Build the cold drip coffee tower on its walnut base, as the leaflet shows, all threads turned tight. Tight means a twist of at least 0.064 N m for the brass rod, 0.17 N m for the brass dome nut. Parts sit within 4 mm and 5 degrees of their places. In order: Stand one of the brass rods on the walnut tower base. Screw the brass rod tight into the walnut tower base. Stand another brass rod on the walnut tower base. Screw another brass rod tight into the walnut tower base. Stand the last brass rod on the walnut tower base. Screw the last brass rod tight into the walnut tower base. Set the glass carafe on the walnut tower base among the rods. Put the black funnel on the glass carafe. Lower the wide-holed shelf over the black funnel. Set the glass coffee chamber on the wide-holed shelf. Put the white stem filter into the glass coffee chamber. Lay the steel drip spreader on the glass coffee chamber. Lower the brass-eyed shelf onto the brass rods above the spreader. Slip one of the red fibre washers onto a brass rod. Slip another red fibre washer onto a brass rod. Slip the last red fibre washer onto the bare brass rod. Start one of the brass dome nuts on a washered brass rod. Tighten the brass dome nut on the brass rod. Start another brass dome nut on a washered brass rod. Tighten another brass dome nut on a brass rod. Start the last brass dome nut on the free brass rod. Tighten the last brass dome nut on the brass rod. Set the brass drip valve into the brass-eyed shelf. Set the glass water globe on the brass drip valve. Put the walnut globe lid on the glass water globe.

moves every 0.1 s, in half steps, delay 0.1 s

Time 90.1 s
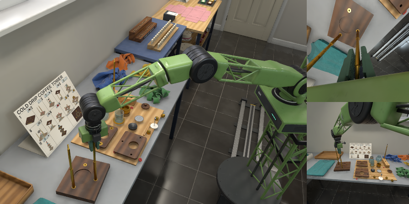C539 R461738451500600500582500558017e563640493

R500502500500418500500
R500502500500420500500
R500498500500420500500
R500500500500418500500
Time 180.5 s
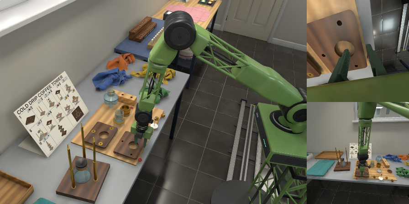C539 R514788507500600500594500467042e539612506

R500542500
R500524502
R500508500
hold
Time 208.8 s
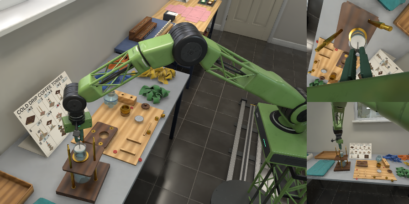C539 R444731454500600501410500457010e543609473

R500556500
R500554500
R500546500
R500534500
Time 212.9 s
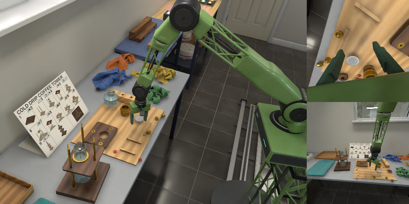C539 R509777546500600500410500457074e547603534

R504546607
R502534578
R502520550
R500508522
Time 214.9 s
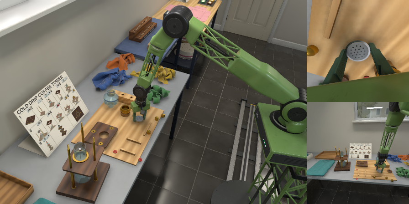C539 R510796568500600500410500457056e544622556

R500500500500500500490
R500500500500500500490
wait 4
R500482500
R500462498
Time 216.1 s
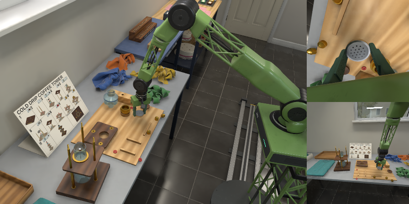C539 R509780565499600500410500456056e548611552

R476434416500490498500
R473440404500490500500
R472442394500488500500
R470442387498486500500
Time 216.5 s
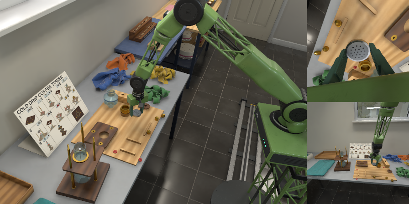C539 R504765546500600501414500450056e551598537

R468442385498486500500
R466442387500488500500
R462440389500488500500
R456440390500486500500
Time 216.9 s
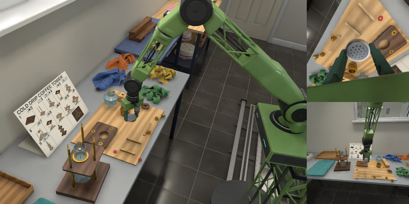C539 R497752521500600501419500441056e553589518

R448440394498486500500
R444440397498486500500
R437440403500486500500
R431440407500486500500
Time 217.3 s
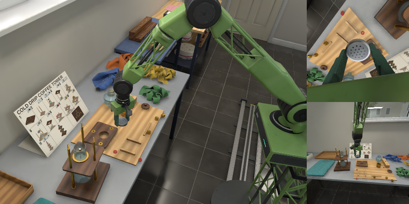C539 R486739498500600500426500433056e556584501

R425440410500488500500
R420442414500488500500
R416442415498486502500
R416444417498486502500
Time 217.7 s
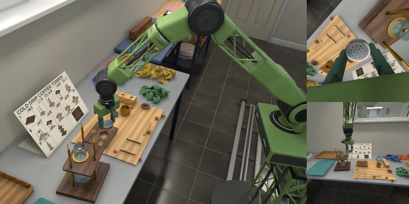C539 R469726479501600501433501426056e555586488

R416444417500488502500
R418452418500488502500
R429486428500488500500
R442524445500490500500
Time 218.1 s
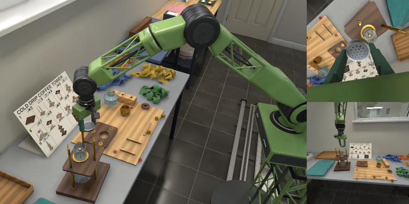C539 R453716463500600501439500421056e551593478

R462564467
R483586483498498502500
R494578494
R498552500
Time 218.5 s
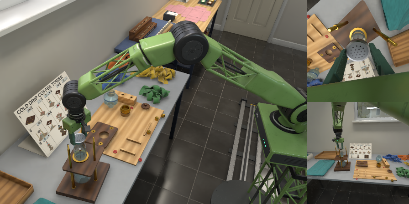C539 R444729454500600500443500418056e544607473

R502524502
hold
R500498500
hold
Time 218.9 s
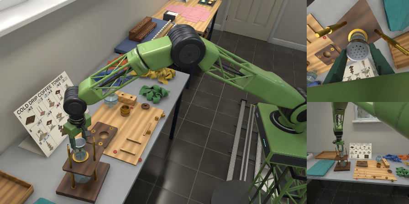C539 R444734454500600500443500418056e542611473

hold
hold
R500510500502500500500
R500520500
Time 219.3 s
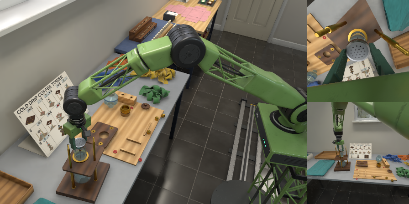C539 R444734454500600500443500418056e542611473

R500522500
R500518500
R500512500
R500510500
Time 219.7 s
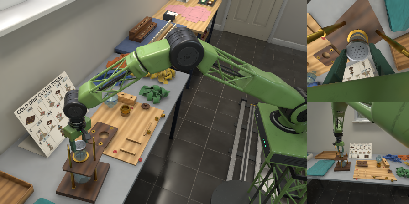C539 R444738454500600501443500418056e541613472

hold
hold
R500500500
hold
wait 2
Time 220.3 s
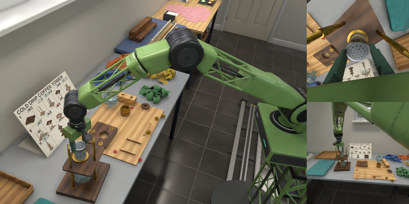C539 R444739454500600501443500418056e541614472

R500500500500500500512
hold
hold
hold
hold
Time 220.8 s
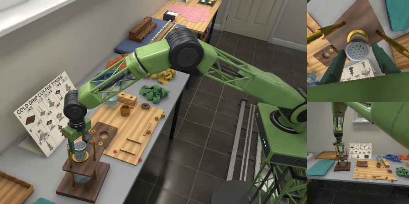C539 R444739454500600501443500418068e541613472

hold
R500486500
R502468502
R511450511500506500500
R522448522500514500500
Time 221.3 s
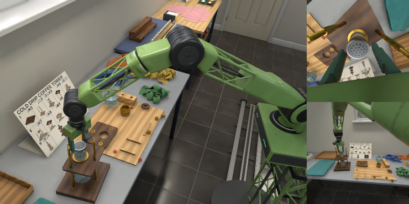C539 R444737454500600501443500418068e542612472

R543468541500528500500
R564498561500542498473
R577522576500550498500
R580534584500556500500
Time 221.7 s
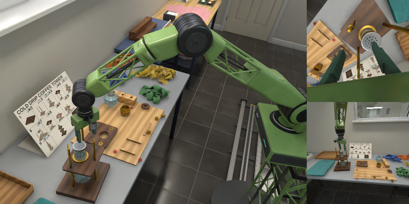C539 R451729461500600501431500428068e547600478

R573542594500560500500
R560544605500560500500
R540546613500560500500
R523544618500560500500
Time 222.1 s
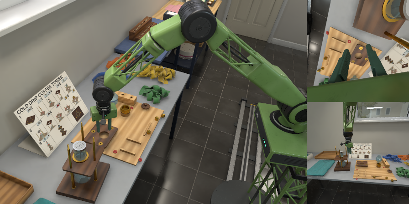C539 R467736480500600501407500463041e550592490

R505546621500560498500
R495552618500556498500
R492570604500548500500
R494588584500540502500
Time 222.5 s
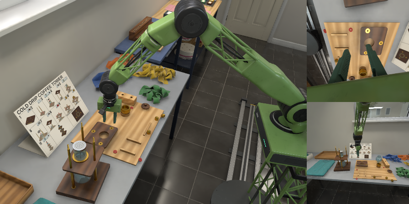C539 R471748509500600500401500513041e547597506

R494602554500526500500
R496608526502512500500
R497606508
R500596502
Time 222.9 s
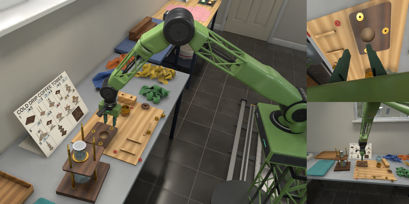C539 R470769522500600500406500533041e539613516

R500574500
R500548500
R500522500
R500506500
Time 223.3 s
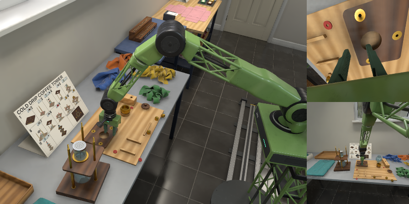C539 R470785522500600500406500533041e533626516

hold
hold
hold
hold
R500518500
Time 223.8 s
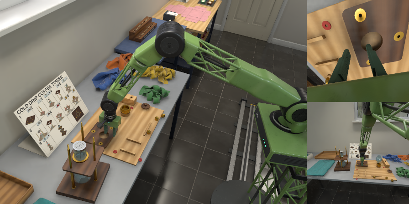C539 R470787522500600501406500533041e533626516

R500538498498498500500
R500548498
R502542500500500500500
R500524500
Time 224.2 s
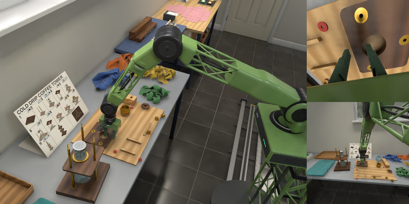C539 R470793522500600500405500532041e531632517

R500510500
hold
R500500500500500500460
hold
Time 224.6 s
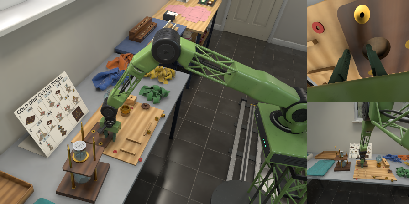C539 R470796522500600500405500532041e530634517

hold
hold
hold
hold
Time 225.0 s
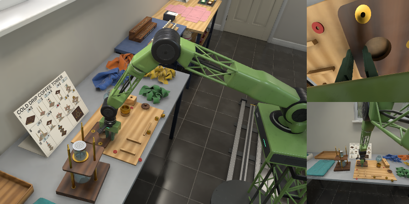C539 R470797522500600500405500532023e530634516

R500498500
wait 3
R500484500
R500462500
R500432500
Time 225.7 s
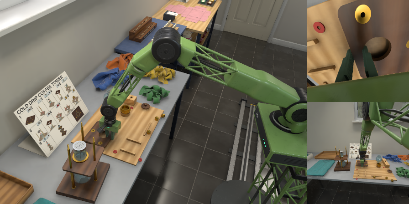C539 R470794522500600500405500532023e531633517

R500412500
R500398500
R500396500
R500398500
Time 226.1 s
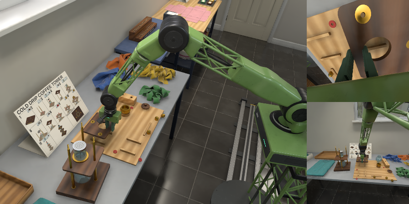C539 R470775522500600500405500532023e536619516

R502398500
R500396500
R500396500
R500398500
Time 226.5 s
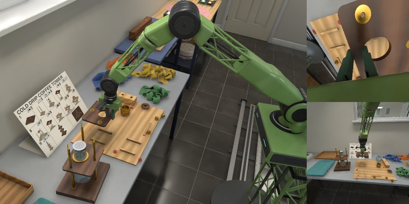C539 R470752522500600500405500532023e544603515

R500398498
R498396496500496500500
R495400492500488500500
R488410479500470500500
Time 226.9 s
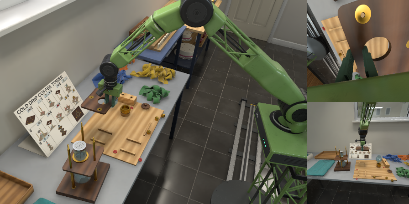C539 R470730521500600500405500530023e553589514

R481426464500450500500
R475452456500436500500
R474476452500432500500
R472492450500430500500
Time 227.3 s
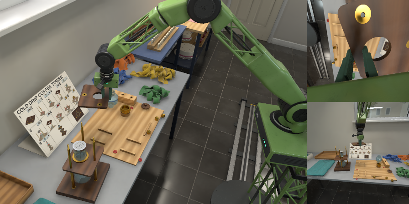C539 R466716514500600500400500491023e557583509

R472496450500430502500
R474498450500430502500
R474498452500430500500
R474500452500428500500
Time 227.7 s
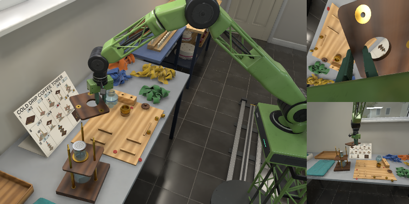C539 R460715504500600500415500447023e555585503

R472498450500428500500
R474496450500430502500
R474496450498430502500
R474498450498430500500
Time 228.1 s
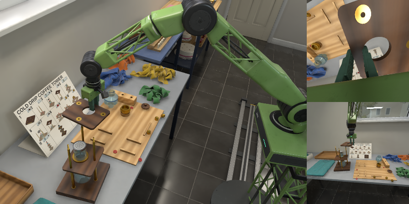C539 R455715493500600501455501411023e552589496

R472498452500430500500
R472498450500430500500
R474496450500430502500
R474498452500430502500
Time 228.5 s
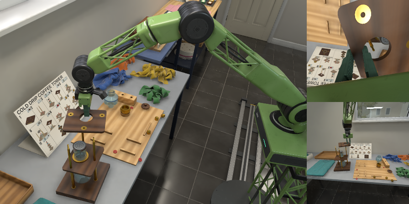C539 R449715482500600501507501400023e549594490

R474498450500428500500
R474498450498428500500
R474498452498430500500
R474498450500430500500
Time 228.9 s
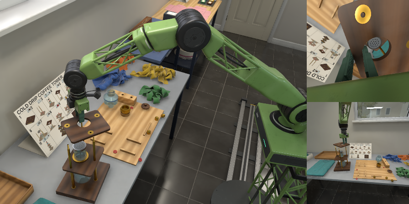C539 R442714470500600500563500422023e546600484

R474498448500430500500
R474502452500432500500
R475508458500438500500
R484514469500456500500
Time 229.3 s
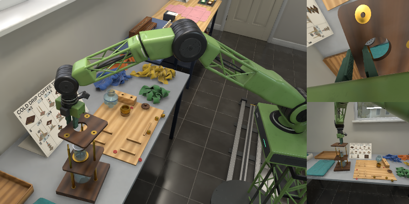C539 R437714461500600500591500458023e543607477

R493518483498476500500
R496512496
hold
R500500500500500500500
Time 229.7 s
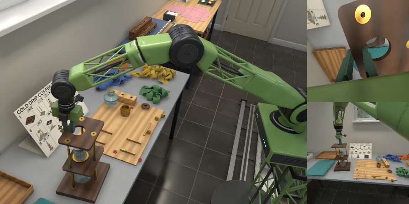C539 R435717456500600500598500479023e541612475

hold
hold
R500510500
R498522500500498498500
R498530500
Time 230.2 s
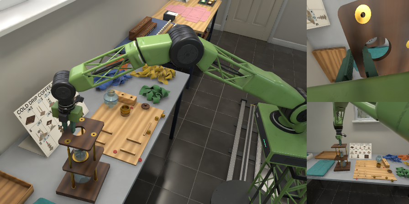C539 R435719456500600500598500480023e541612475

R498530500
R500526500
R500522500
R500516500
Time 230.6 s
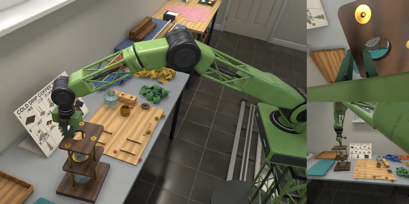C539 R434725456500600500598500480023e539616474

R500508500
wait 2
R502500500
hold
R500500500500500500513
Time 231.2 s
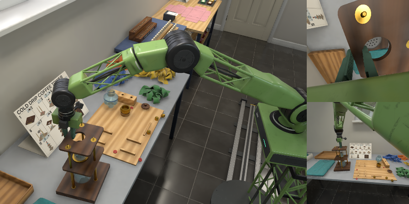C539 R434727456500600500598500480023e539617474

hold
hold
hold
hold
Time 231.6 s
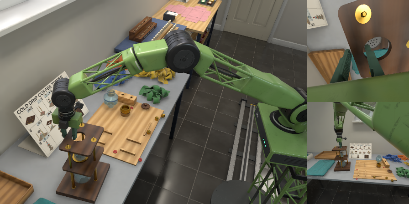C539 R434727456500600500598500480036e539617474

hold
R500484500
R500464500
R504436504
R505420512
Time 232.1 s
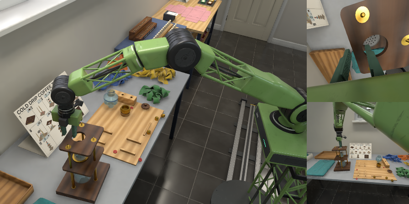C539 R434724456500600500598500480036e539615475

R515434535500502500500
R528466560500506500493
R536504583500506500500
R541528595500506500500
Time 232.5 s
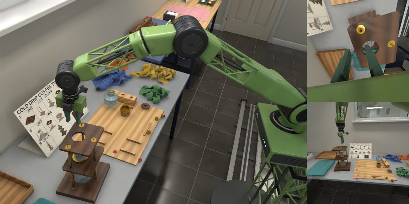C539 R439711466500600500598500478031e544605479

R544546604500508500500
R548550606500508498500
R548552606500508498500
R546554608500508500500
